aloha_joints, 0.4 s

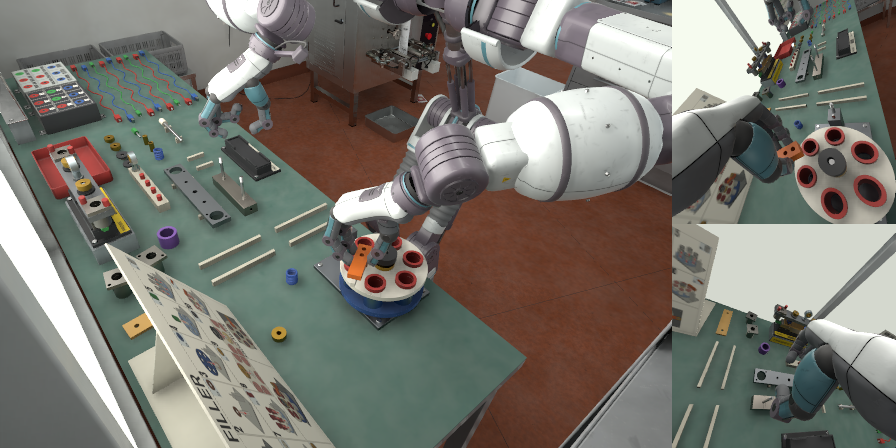R joints 117 30 -90 118 58 -100 104, 659 0 225, 0 0 -100, 94 -33 0, 26, tips 24 26 134, 25 90 136, 9 54 93. L joints 132 77 -116 110 109 -49 -31, 634 364 157, 0 1 -100, -57 82 1, 18, tips 21 -37 153, 34 -75 155, 9 -75 154. Torso joints 474. Base. Camera 1019 753 710, -48 -57 -67, -78 62 3
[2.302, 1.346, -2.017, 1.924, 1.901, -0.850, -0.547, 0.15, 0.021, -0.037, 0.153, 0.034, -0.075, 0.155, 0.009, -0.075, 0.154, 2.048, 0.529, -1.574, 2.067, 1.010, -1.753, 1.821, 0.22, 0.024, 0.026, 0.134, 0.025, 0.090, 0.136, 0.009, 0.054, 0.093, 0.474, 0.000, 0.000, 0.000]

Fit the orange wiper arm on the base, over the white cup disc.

[2.336, 1.392, -2.029, 2.171, 1.391, -0.817, 0.270, 0.03, 0.024, -0.059, 0.146, 0.032, -0.063, 0.151, 0.008, -0.064, 0.149, 2.048, 0.529, -1.574, 2.067, 1.009, -1.753, 1.821, 0.22, 0.024, 0.026, 0.134, 0.025, 0.090, 0.135, 0.009, 0.055, 0.092, 0.474, 0.000, 0.000, 0.000]
